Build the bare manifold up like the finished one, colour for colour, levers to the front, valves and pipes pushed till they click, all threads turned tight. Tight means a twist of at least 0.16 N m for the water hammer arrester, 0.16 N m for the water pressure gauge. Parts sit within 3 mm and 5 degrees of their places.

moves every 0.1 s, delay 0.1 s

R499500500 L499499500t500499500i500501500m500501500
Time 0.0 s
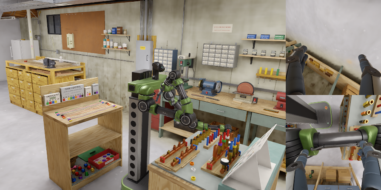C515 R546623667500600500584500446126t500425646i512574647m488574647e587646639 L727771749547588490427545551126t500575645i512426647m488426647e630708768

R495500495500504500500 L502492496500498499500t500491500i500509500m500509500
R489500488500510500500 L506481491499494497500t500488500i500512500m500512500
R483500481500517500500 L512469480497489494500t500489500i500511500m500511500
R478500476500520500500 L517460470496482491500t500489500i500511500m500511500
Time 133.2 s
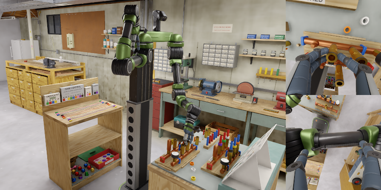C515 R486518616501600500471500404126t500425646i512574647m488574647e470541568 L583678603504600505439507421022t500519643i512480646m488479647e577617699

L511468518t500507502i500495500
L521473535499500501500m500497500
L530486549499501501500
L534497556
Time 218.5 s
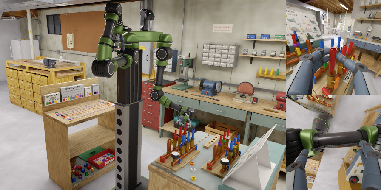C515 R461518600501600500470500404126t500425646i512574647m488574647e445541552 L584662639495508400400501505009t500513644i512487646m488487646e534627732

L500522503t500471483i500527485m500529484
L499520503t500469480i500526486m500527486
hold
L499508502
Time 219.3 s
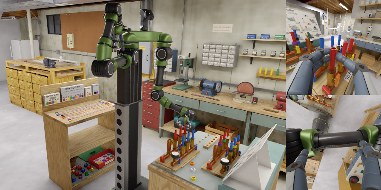C515 R461518600501600500470500404126t500425646i512574647m488574647e445541552 L584665639495508400400501505009t500512644i512487646m488487646e535627731

hold
hold
Lt500476487i500520491m500521491
L500499501t500491496i500507497m500508497
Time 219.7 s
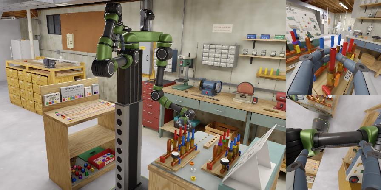C515 R461518600501600500470501404126t500425646i512574647m488574647e445541552 L584665639495508400400501505009t500512644i512487646m488487646e535627732

Lt500501500i500499500m500499500
L500496501500499500500t500502500i500498500m500498500
L500486501503498502500t500503500i500497500m500497500
L501474501507496504500t500503500i500496500m500496500
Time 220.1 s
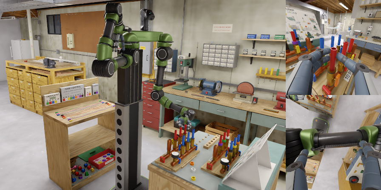C515 R462518600500600500470500404126t500425646i512574647m488574647e445541552 L585664639495508400400501505013t500515644i512485646m488485647e535627732

L510465500515491508500t500511501i500490500m500490500
L520462499522487512500t500513501
L528468499523485513500t500509501
L528478499519487511500
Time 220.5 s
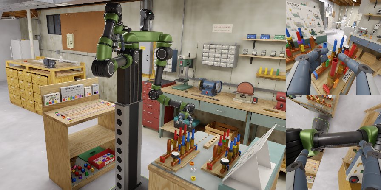C515 R461518600501600500470500404126t500425646i512574647m488574647e445541552 L588654638503524403400494496029t500524645i512477646m488477647e530626734

L519490500512492507500
L510496501t500499500
hold
hold
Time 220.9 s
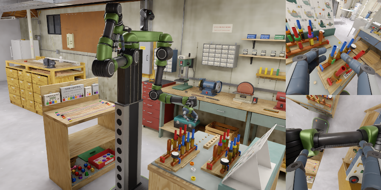C515 R462518600500600500470500404126t500425646i512574647m488574647e445541552 L595649637510542410403486483036t500528645i512474646m488474647e532626734

hold
hold
hold
L500501501
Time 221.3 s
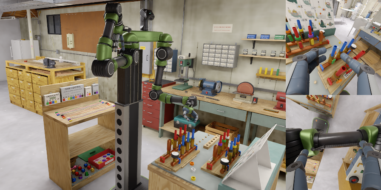C515 R461518600501600500470500404126t500425646i512574647m488574647e445541552 L595649637510542410403486482035t500527645i512474646m488474647e532626733

hold
hold
hold
hold
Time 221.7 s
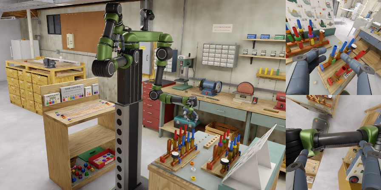C515 R462518600500600500470500404126t500425646i512574647m488574647e445541552 L595650637510542410403486482035t500527645i512474646m488474647e532626733

B500499496
B500496484
B499492466
B499489450
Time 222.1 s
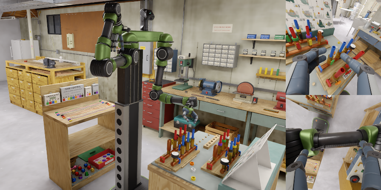C515 R459518601500600500468500405126t500425646i512574647m488574647e442541552 L593650634508542409402486485035t500527645i512474646m488474647e532626732

B498486438
B498484432
B498484431
B499486435
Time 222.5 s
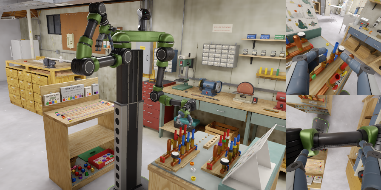C515 R437518605501600500451501413126t500425646i512574647m488574647e415541560 L576650613491542410401486503035t500527645i512474646m488474647e533626722

B499488445
B499491460
B499495478
hold
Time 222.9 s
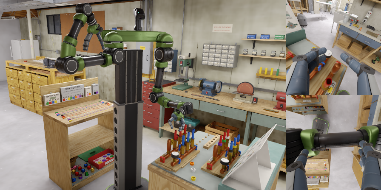C515 R421518611501600500439501421126t500425646i512574647m488574647e391541570 L559650599479542412402486517035t500527645i512474646m488474647e533626712

hold
hold
hold
hold
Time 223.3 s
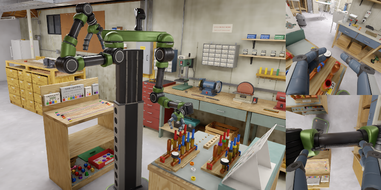C515 R421518611500600500439500421126t500425646i512574647m488574647e389541571 L560650599478542412403486518035t500527645i512474646m488474647e533626711

hold
hold
hold
hold
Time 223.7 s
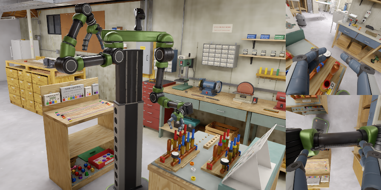C515 R420518611501600500439501421126t500425646i512574647m488574647e388541572 L559650599478542412403486518035t500527645i512474646m488474647e533626711

hold
hold
hold
L511500496509495501500
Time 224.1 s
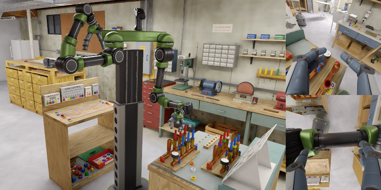C515 R421518611501600500439500421126t500425646i512574647m488574647e389541572 L559650599478542412403486518035t500527645i512474646m488474647e533626711

L524501490519490503500
L538501483529484504500
L545502479534481505500
L548503477537480505500
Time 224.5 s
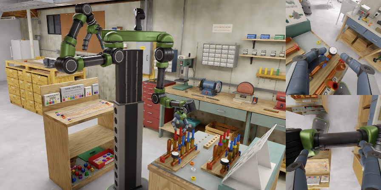C515 R420518611501600500439501421126t500425646i512574647m488574647e389541572 L567651595487561422402481502035t500527645i512474646m488474647e537627707

L548505477538479505500
L543513479538479506500
L536524482538479505500
L525536487538479505500
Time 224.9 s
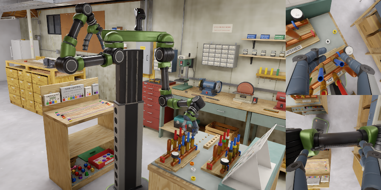C515 R421518611501600500439500421126t500425646i512574647m488574647e388541572 L584655586499590455406483469035t500527645i512474646m488474647e551627689

L515545492536480505500
L507551496528484504500
L503555499519489502500
L501556501
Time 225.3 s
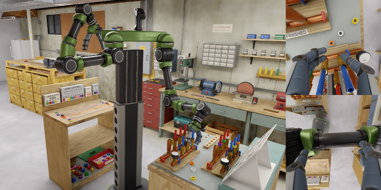C515 R421518611501600500439501421126t500425646i512574647m488574647e388541572 L589671583500600495416497445035t500527645i512474646m488474647e560622672

L500554502503498500500
L500548502
L500543502
L500540502
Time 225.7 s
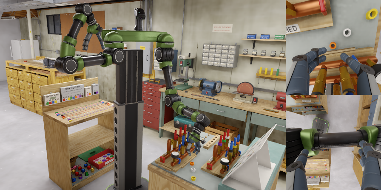C515 R421518611501600500439500421126t500425646i512574647m488574647e388541572 L589690584500600500418500443035t500527645i512474646m488474647e561621668

L500537502
L500527501
L500515501
hold
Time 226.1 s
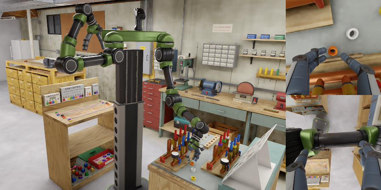C515 R421518611501600500439500421126t500425646i512574647m488574647e388541572 L589702584500600500418500443035t500527645i512474646m488474647e563620666

hold
hold
hold
hold
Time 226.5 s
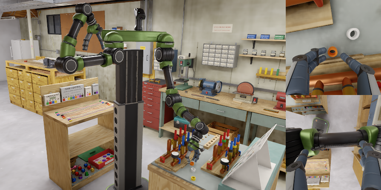C515 R421518611501600500439500421126t500425646i512574647m488574647e388541572 L589702584500600500418500443035t500527645i512474646m488474647e563619666

hold
hold
L501499501
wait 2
L501507502t500492500i500508500m500509500
L501513501t500498500i500501500m500501500
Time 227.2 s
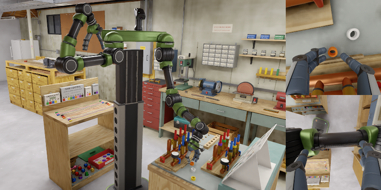C515 R421518611501600500439500421126t500425646i512574647m488574647e388541572 L589702584500600500418500443035t500527645i512474646m488474647e563619666

L501513501t500496499i500503500m500504499
Lt500495500i500504500m500506500
Lt500496500m500505500
Lt500496500m500504500
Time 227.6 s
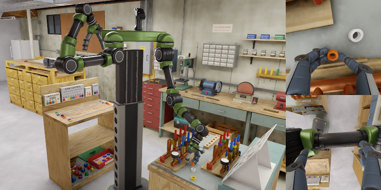C515 R421518611501600500439500421126t500425646i512574647m488574647e388541572 L589706583500600500418500443024t500521645i512479646m488480647e564618664

Lt500501500i500504500m500499500
L500498502i500504500
L500486502t500496499i500502500m500504499
L500472501t500492498i500504499m500508498
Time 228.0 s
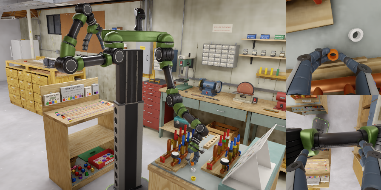C515 R421518611501600500439500421126t500425646i512574647m488574647e388541572 L589706584500600500418500443022t500521645i512483646m488480647e564619664

L500457501t500493498i500502499m500506498
L500449501500499501500t500496499
L500443503501495501500t500495498i500503498m500506498
L501439505501489500500t500494498i500504498
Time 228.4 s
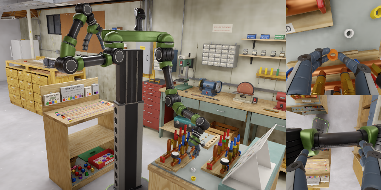C515 R421518611501600500439501421126t500425646i512574647m488574647e388541572 L589691583500600499418500442019t500519645i512484646m488482647e561621668

L502438511500484500500t500493498i500505498m500507498
L503439518500481500500t500492497m500508497
L504444530500480501500t500491497i500506498m500509497
L506450539500479500500
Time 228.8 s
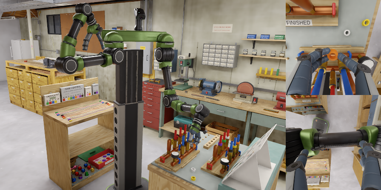C515 R421518611501600500439501421126t500425646i512574647m488574647e388541572 L590670587500600500430500428018t500518645i512484646m488482646e559623673

L507456547500479500500
L507459551501479500500
L507462553501480501500
L507468551501480500500
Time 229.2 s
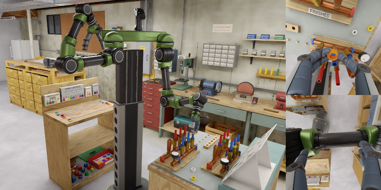C515 R421518611501600500439500421126t500425646i512574647m488574647e388541572 L593654603500600500451500413018t500518645i512484646m488482646e554626684

L506488541500483500500
L505507528500487500500
L503515515
L501511507501497500500t500494498i500504499m500507498
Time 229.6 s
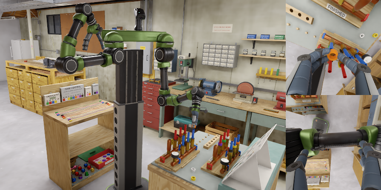C515 R421518611501600500439500421126t500425646i512574647m488574647e388541572 L595651616500600499468499405018t500518645i512484646m488482646e549627693

hold
L500502501
hold
hold
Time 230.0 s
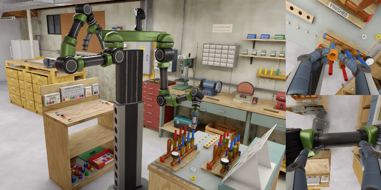C515 R421518611501600500439501421126t500425646i512574647m488574647e388541572 L595653616500600500470500405018t500518645i512484646m488482646e548627694

hold
L501502502501500500500
L502504502502500500500
L502508502
L501513501
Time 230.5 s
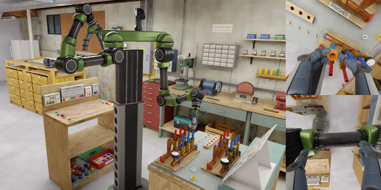C515 R421518611501600500439500421126t500425646i512574647m488574647e388541572 L595654617500600502470502405018t500518645i512484646m488482646e548627694

L500521501
L500528502
L500534502
L500535502
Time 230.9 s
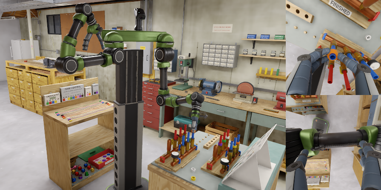C515 R421518611501600500439501421126t500425646i512574647m488574647e388541572 L595661617500600502470502405018t500518645i512484646m488482646e547628695

L500530501
L500522501
L501512501
hold
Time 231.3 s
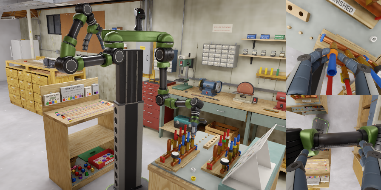C515 R421518611501600500439500421126t500425646i512574647m488574647e388541572 L595671617500600502470502405018t500518645i512484646m488482646e545628697

hold
hold
Lt500496499i500503499m500505499
L500496501t500499500i500501500m500502500
L500485501t500501500i500499500m500499500
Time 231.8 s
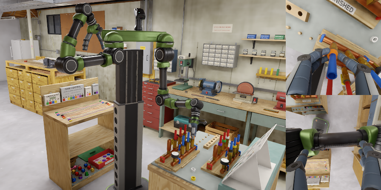C515 R421518611501600500439500421126t500425646i512574647m488574647e388541572 L595672617500600502470502405019t500518645i512484646m488482647e545628697

L500471501t500502500i500498500m500498500
L500456500t500503500i500496500m500497500
L500447496500501500500t500504500i500495500m500496500
L498452483500502500500t500506500i500493500m500494499
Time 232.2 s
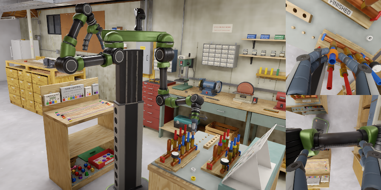C515 R421518611501600500439500421126t500425646i512574647m488574647e388541572 L595662616500600502470502405024t500521645i512481646m488479647e546628696

L497465469500503500500
L496490456500503501500i500496500
L495512449499503501500m500499500
L494527447499503500500
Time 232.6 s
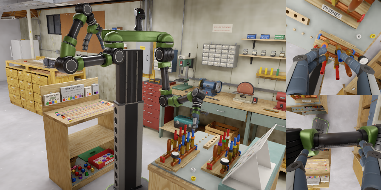C515 R421518611501600500439500421126t500425646i512574647m488574647e388541572 L594652605500600502467502406034t500526645i512475646m488474646e552627688

L494532448499503500500
L494533448499503500500
L494534449498502500500
L494537450498502500500t500501500
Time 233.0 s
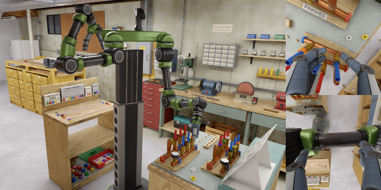C515 R421518611501600500439500421126t500425646i512574647m488574647e388541572 L591662586500600502463502407035t500527645i512475646m488474646e556624677

L495541454498503499500
L496547461
L497553469498503500500
L498558481498502500500
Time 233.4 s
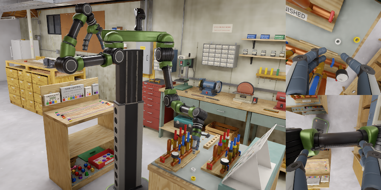C515 R421518611501600500439500421126t500425646i512574647m488574647e388541572 L588677570500600501460501408036t500527645i512475646m488474646e559620666

L499559490498502500500
L500554498
L501544501
L501529502
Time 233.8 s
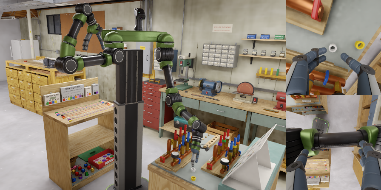C515 R421518611501600500439500421126t500425646i512574647m488574647e388541572 L587697565500600500458500409036t500527645i512475646m488474646e561616658

L501515502
hold
hold
hold
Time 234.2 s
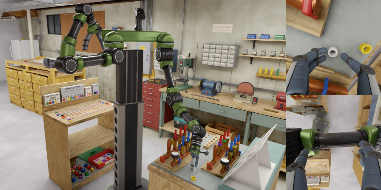C515 R421518611501600500439500421126t500425646i512574647m488574647e388541572 L588703566500600500458500409036t500527645i512475646m488474646e563615656

L500507501500501500500t500497500i500503500m500503500
L501514501t500489500i500511500m500511500
L501514501
Lt500499500i500501500m500501500
Lt500496498i500503499m500503499
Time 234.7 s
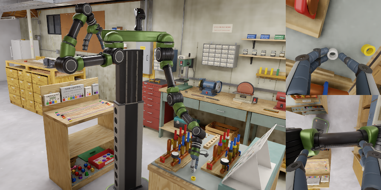C515 R421518611501600500439500421126t500425646i512574647m488574647e388541572 L588706565500600500458500409022t500520645i512482646m488481646e564613653

Lt500492497i500505498m500506498
Lt500490497i500508498m500508498
L500497502m500508498
L500486501
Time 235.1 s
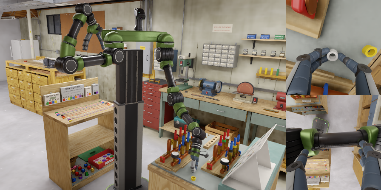C515 R421518611501600500439501421126t500425646i512574647m488574647e388541572 L588707565500600500458500409019t500519644i512482646m488482646e564613653

L500471501500501500500t500493498i500506498m500507498
L500456501t500495499i500504499m500506499
L500447503500500500500
L501440505500496500500t500493498i500505498m500506498
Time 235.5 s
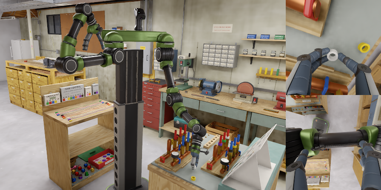C515 R421518611501600500439501421126t500425646i512574647m488574647e388541572 L588699565500600500457500410019t500519645i512483646m488482646e562616657

L502437509500492500500t500492497i500506498m500507497
L505439519501489500500t500491497i500507498m500508497
L508444530501488500500
L511453542501487500500
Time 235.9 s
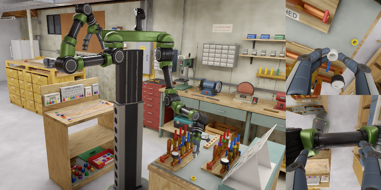C515 R421518611501600500439501421126t500425646i512574647m488574647e388541572 L588678568500600499464500407019t500519645i512483646m488482646e559619664

L513461551500487501500
L512469558500487501500
L510473561500487500500
L505475562501487500500
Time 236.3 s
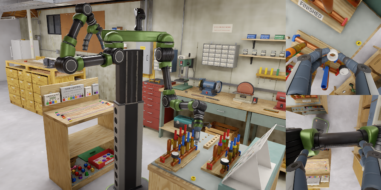C515 R421518611501600500439501421126t500425646i512574647m488574647e388541572 L593663583500600499479499402019t500519645i512483646m488482646e556624676

L501475562501487500500
L496476562501487500500
L491476562501487500500
L485476561501487500500
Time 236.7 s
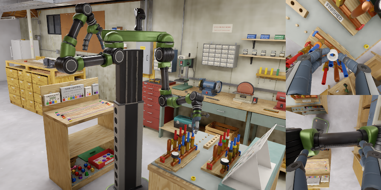C515 R421518611501600500439500421126t500425646i512574647m488574647e388541572 L594654604500600499494499400019t500519645i512483646m488482646e550627690

L481478560501488500500
L478485559501488500500
L477495556501488501500
L483511543500489501500
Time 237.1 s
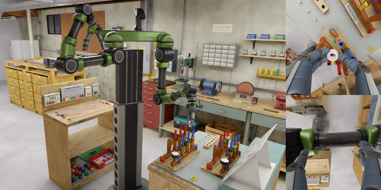C515 R421518611501600500439501421126t500425646i512574647m488574647e388541572 L589646625501600500509500400019t500519645i512483646m488482646e539627705

L489523527500492500500
L496523512500495500500t500495498i500504498m500505498
L499515504501498500500
L501506501
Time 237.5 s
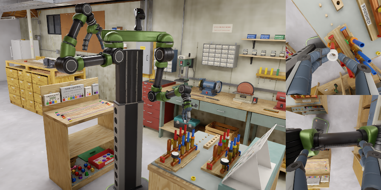C515 R420518611501600500439501421126t500425646i512574647m488574647e389541572 L585651637500600500520500402019t500519645i512483646m488482646e529625716

L501502501i500504499
hold
hold
hold
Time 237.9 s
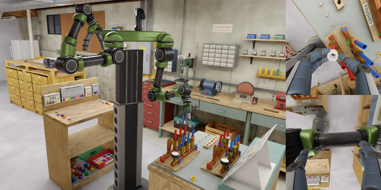C515 R421518611501600500439501421126t500425646i512574647m488574647e389541572 L585653637500600501521501402019t500519644i512483646m488482646e529625717

hold
L501503502500500501500
L501506502
L501510502
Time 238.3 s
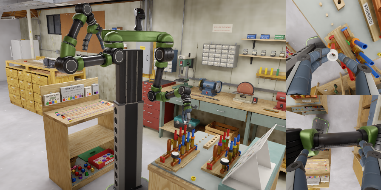C515 R421518611501600500439501421126t500425646i512574647m488574647e389541572 L585653637500600501521501402019t500519644i512483646m488482646e529625717

L500513502500500501500
L500520502
L500527502
L500534501
